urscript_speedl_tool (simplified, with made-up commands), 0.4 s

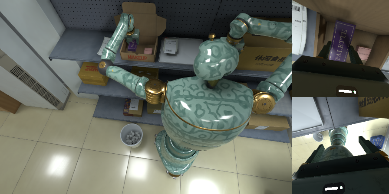R 406 681 625, 0 100 0, 99 0 -14, 110. L -128 755 858, 4 96 26, 99 0 -15, 55. Base. Camera 1932, -4 87 49, 100 5 0

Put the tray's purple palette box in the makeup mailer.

right: speedl(in_tool([0.000, 0.000, 0.000, 0.00, 0.00, 0.00]), a=5)
right: rq_move(0)
left: speedl(in_tool([-0.028, -0.003, 0.103, 0.00, 0.00, 0.00]), a=5)
left: rq_move(95)
set_base([0.000, 0.000, 0.000])
